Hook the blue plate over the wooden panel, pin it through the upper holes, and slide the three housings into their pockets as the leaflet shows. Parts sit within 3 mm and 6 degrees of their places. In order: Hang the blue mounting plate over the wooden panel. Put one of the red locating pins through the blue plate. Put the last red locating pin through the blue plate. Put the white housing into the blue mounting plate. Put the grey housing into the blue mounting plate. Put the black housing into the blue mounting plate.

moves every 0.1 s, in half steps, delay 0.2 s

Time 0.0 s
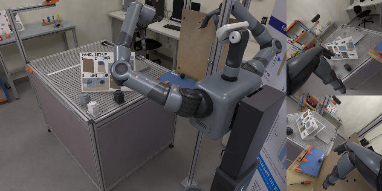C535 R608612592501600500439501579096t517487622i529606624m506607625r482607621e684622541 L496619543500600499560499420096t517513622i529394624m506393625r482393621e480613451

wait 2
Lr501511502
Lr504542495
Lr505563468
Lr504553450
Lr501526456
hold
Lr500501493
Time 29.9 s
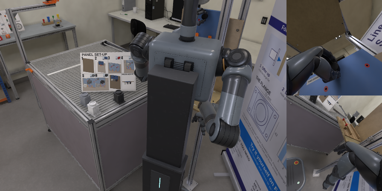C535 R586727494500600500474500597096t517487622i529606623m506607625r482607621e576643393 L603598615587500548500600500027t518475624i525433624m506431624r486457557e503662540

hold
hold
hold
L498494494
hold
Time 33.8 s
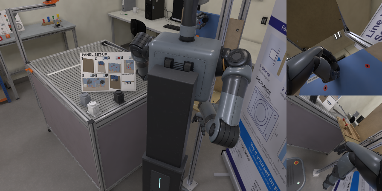C535 R586727493500600500474500597096t517487622i529606623m506607625r482607621e576643393 L607606621586498550501600502026t517474623i525432625m506430625r486457557e506661542

Lt500501500i500501500m500501500
Li500499500m500499500
Lt500502500i500499500m500499500
Lt500502500i500499500m500499500
L497502497t500503500i500498500m500498500
L486502486t500509500i501492499m500492499r500501504
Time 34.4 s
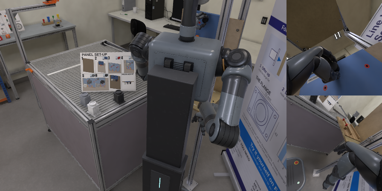C535 R586727493500600500474500597096t517487622i529606623m506607625r482607621e576644393 L608607621586497550502600502032t517476623i526429625m506426625r486457557e506661542

L473502474499500503500i501491499m500492499r500501505
L459506460494500507500i501494500m500495499r500501505
L449514456490498512500t500502500i500499500m500501500r500501505
L449542473484496519500m500503500r500501504
L455568496480494525500i500501500r500501504
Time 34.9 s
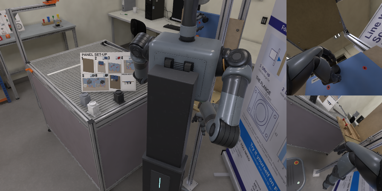C535 R586727493500600500474500597096t517487622i529606623m506607625r482607621e576644393 L599609613586504551496600498048t517485623i526421625m506419624r487458562e498666534

L462582513478494528500
L465584520477496530500
L465586520477496528500
L460586518477494528500
L456584515477494528500
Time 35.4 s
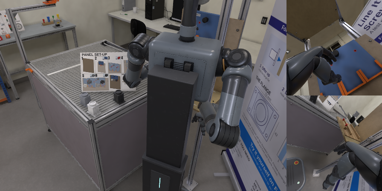C535 R586727493500600500474500597096t517487622i529606623m506607625r482607621e576643393 L589631616578535551472593478046t517485623i526422624m506422624r487459566e483666529

L456582513477494530500
L454584509477494530500
L451584506477494528500
L449582502477494528500
L448582499477494530500e459478499
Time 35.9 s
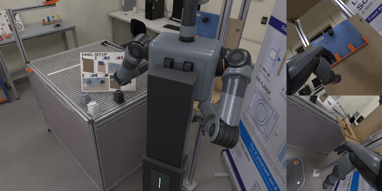C535 R586727493500600500474500597096t517487622i529606623m506607625r482607621e576643393 L576655618563565544451576457046t517485623i526422624m506422624r487459566e470661529

L446580493477496530500e461476498
L444582487475496529500e461476498
L444580483475494529500e463476497
L445580480477494530500
L443578475477494530500
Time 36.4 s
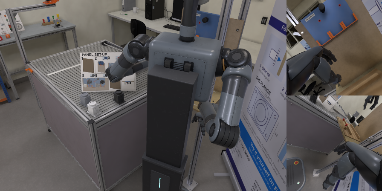C535 R586727493500600500474500597096t517487622i529606623m506607625r482607621e576644393 L561678615540587529437549440046t517485623i526422624m506422624r487459566e460655528

L444580470477496528500
L448580466477496528500
L452578465477494530500
L459574466478496528500
L470568471481496522500
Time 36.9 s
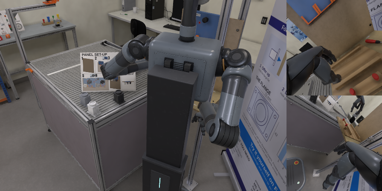C535 R586727493500600500474500597096t517487622i529606623m506607625r482607621e576644393 L546700607514598510431517430046t517485623i526422624m506422624r487459566e454651527

L481554479487496516500
L491536488492498512500
L497518497
L500506500499500503500
hold
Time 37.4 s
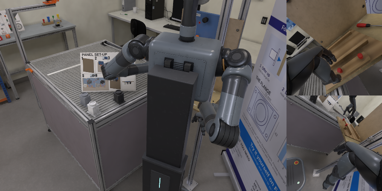C535 R586727493500600500474500597096t517487622i529606623m506607625r482607621e576643393 L540713602500600500431500428046t517485623i526422624m506422624r487459566e455652527

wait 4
L501500502
hold
hold
hold
L501512502t500496500i500505500m500505500
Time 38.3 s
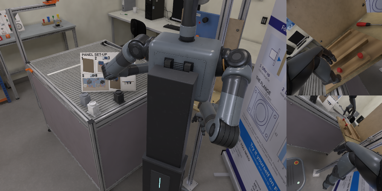C535 R586727493500600500474500597096t517487622i529606623m506607625r482607621e576644393 L541713602500600500431500427046t517485623i526422624m506422624r487459566e455652528

L503526501
L503532501t500496500i500505500m500505500
L500530500t500496500i500504500m500505500
L500526500i500504500
L499522498t500497500
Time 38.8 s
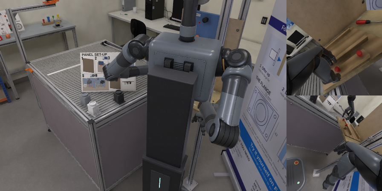C535 R586727493500600500474500597096t517487622i529606623m506607625r482607621e576643393 L541719602500600500431500427036t517480623i526428624m506428624r487459566e457654527

L500512500t500500501i500499500m500500501
Lt500494499i500503499m500503499
L500500500t500499500i500501500m500501500
Lt500495499i500502500m500503499
Lt500500501i500500501
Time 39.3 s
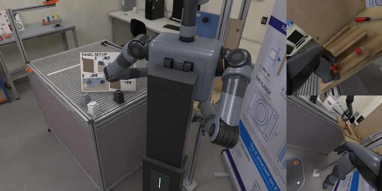C535 R586727493500600500474500597096t517487622i529606623m506607625r482607621e576643393 L541722602500600500431500427028t517476623i525431624m506431624r487459566e458655527

Lt500497500i500504500m500504500
Lt500497500m500504500
Lt500495500i500505500m500504501
Li500504500m500504500
Lt500497500i500504500m500505500
Lt500496500i500505500m500505500
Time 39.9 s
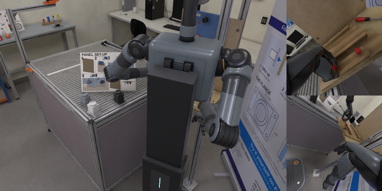C535 R586727493500600500474500597096t517487622i529606623m506607625r482607621e576644393 L541722602500600500431500427018t517471623i525436625m506437625r487459566e458655527

Lt500496500i500505500m500505500
Lt500496500i500505500m500499500
Lt500499500i500501500m500502500
Lt501489497i500505498m500506497r500500499
Lt502482494i499508497m500511496r500500497
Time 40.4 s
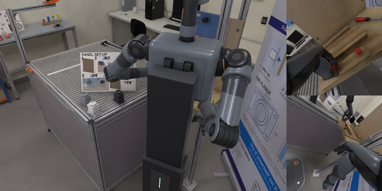C535 R586727493500600500474500597096t517487622i529606623m506607625r482607621e576643393 L541722602500600500431500427012t517468624i525441625m506439625r487459566e458655527

L500498500m500510495
L500484500t502482494i499509497m500510496r500500497
L501464502r500500497
L503450503505502496500
L508444510512504493500r500500497
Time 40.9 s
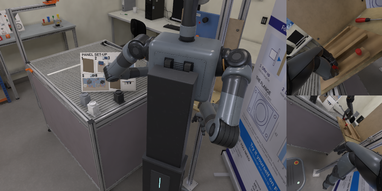C535 R586727493500600500474500597096t517487622i529606623m506607625r482607621e576644393 L541718602500600500431500427008t517467623i524442625m506441625r487459562e457654527

L518438523520508490500
L528432539527510485500r500499497
L535428547530510482500
L538430548531510481500t502481493i499509496m500511495r500499498
L540430547531510481500t502480493i499510497r500499498
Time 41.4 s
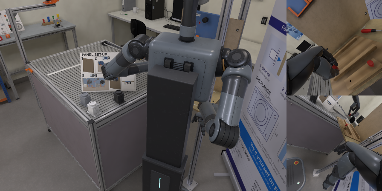C535 R586727493500600500474500597096t517487622i529606623m506607625r482607621e576644393 L546701610512598519428521434008t517467623i524442625m506441625r487458558e456652528

L541428544531510480500t502479492i499511496m500512494
L541426540531510480500t502478492r500499499
L541424534531510481500t502476491i499512495m500513494
L542420527533510479500t502475490
L541418523533510479500t503475490m500513493
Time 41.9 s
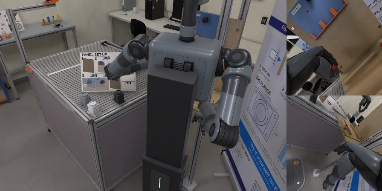C535 R586727493500600500474500597096t517487622i529606623m506607625r482607621e576643393 L558681622531585543429551451008t517466623i524442625m506442625r486457556e460654530

L541418516531508480500
L540416510531508480500
L540416504531508480500
L539414500531508480500
L540414493531508480500
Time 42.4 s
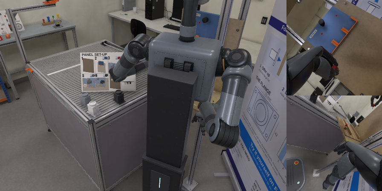C535 R586727493500600500474500597096t517487622i529606623m506607625r482607621e576643393 L569657627549562562438574475008t516466623i524443624m506441625r486457556e468659531

L541416490533508479500
L541416489532508477500
L542416488530508478500
L544418487531506480500
L546420491531506480500
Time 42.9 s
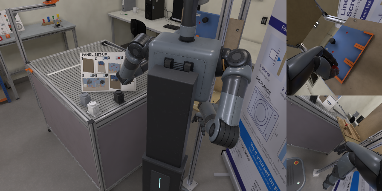C535 R586727493500600500474500597096t517487622i529606623m506607625r482607621e576643393 L580633625563531571453588503008t516466623i524443624m506441625r486457556e479663532

L546430497529504480500
L546442504525504482500
L538464511518504486500
L527482513512502491500
L514494508507500495500
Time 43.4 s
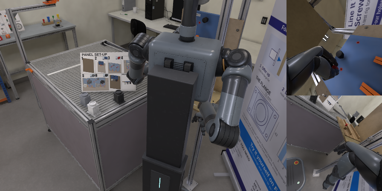C535 R586727493500600500474500597096t517487622i529606623m506607625r482607621e576643393 L592615625568503573468591526008t516466623i524442624m506441625r486457556e494664537

L503498503
hold
hold
hold
hold
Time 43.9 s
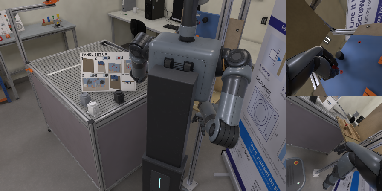C535 R586727493500600500474500597096t517487622i529606623m506607625r482607621e576643393 L594614626568499573470591529008t516466623i524442624m506441625r486457556e496663538

hold
L501500502
L503500503499500503500
L508502505499498503500
L509502507498498501500
L510500509
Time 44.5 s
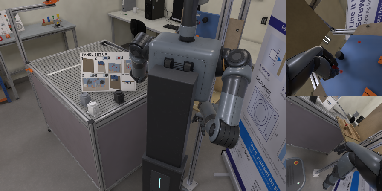C535 R586727493500600500474500597096t517487622i529606623m506607625r482607621e576643393 L595614627568500573469591529008t516466623i524442624m506441625r486457556e497663539

L508498510
L507500508
L507500508
L507500508
L507500508
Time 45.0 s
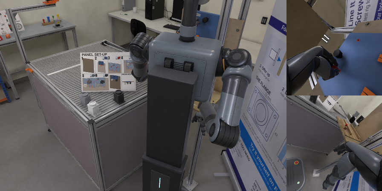C535 R586727493500600500474500597096t517487622i529606623m506607625r482607621e576643393 L597615629568501574469591528008t516466623i524443624m506441625r486457556e499662541

L507500508
L509500507
L509500507
L507500508
L507500508
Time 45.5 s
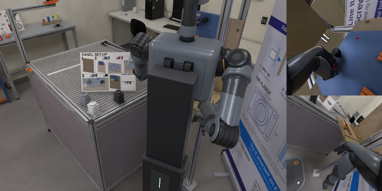C535 R586727493500600500474500597096t517487622i529606623m506607625r482607621e576643393 L599615631568501574469591528008t516466623i524443624m506441625r486457556e502661542

hold
hold
hold
L503500503t503480493i499510496m500511495
L504500505t501492498i500504499m500504498
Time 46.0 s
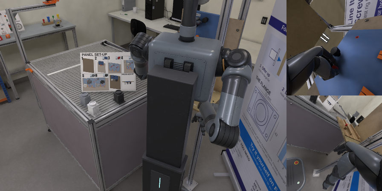C535 R586727493500600500474500597096t517487622i529606623m506607625r482607621e576643393 L600615632568501574469591528008t516466623i524443624m506441625r486457556e502660543

L504502505t500501500i500499500m500499500
Lt500501500i500499500
L504504505t500502500i500498500m500498500
L501504502t500502500i500498500m500498500
L489502489t500505500i501494500m500495500r500500501
L472498472499500503500t500510500i501488500m500489500r500501505
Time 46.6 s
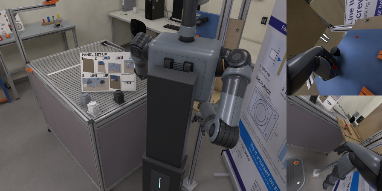C535 R586727493500600500474500597096t517487622i529606623m506607625r482607621e576643393 L600615633568501574469591528013t517469624i525440625m506439625r486457556e503660543

L452502459493500509500t500514500i501485500m500484499
L436510452485500517500i501487500r500501505
L430530458479500523500m500493500r500501505
L430548469477500528500r500501505
L437566481475500529500r500501504
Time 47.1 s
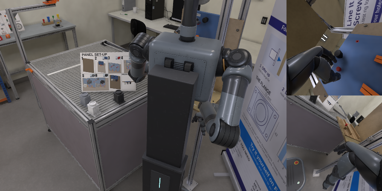C535 R586727493500600500474500597096t517487622i529606623m506607625r482607621e576644393 L590617624567512573461590521043t516483624i526424625m506422624r487458562e485663537

L446576489474500527500
L456580491475502529500
L462584489473502530500
L466588490472500528500
L472590487472502528500
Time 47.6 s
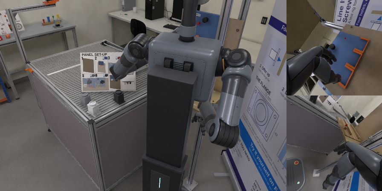C535 R586727493500600500474500597096t517487622i529606623m506607625r482607621e576644393 L574638619560546566438578501046t516484624i526422625m506422625r487460567e461651536

L477592485472502528500
L480592482472502528500
L484592476473502530500
L486592469475502529500
L487590462474504527500
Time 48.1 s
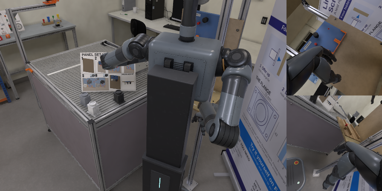C535 R586727493500600500474500597096t517487622i529606623m506607625r482607621e576643393 L567664614545575549420558484046t516484624i526422625m506422625r487460567e452638540

L488588458471504526500
L488586453471504526500
L488584447472504528500
L486580441472504528500
L487576439472504528500
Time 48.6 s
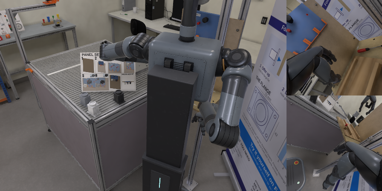C535 R586727493500600500474500597096t517487622i529606623m506607625r482607621e576643393 L563689602525593527408531476046t516484624i526422625m506422625r487460567e452629546

L488570442473506525500
L489562450476504522500
L492550467482504515500
L495536482489502511500
L498518494494502507500
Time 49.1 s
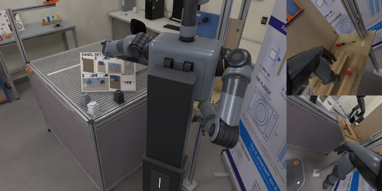C535 R586727493500600500474500597096t517487622i529606623m506607625r482607621e576643393 L559708586503600503403504476046t516484624i526422625m506422625r487460567e456629551

hold
L500498500500500500500
hold
hold
hold
